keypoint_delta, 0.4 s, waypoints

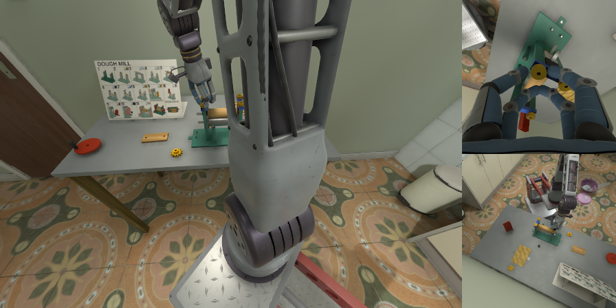R -92 288 540, 15 98 10, -59 0 80, 30, tips 19 -24 147, 18 22 145, -18 5 145, -18 -4 145. Base. Head -51 47. Camera 480, 0 73 68, 100 0 0

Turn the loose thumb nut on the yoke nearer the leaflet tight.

R505500498491499556441499479t500500500i500503502m500459466r500541467 B500500499 E501500
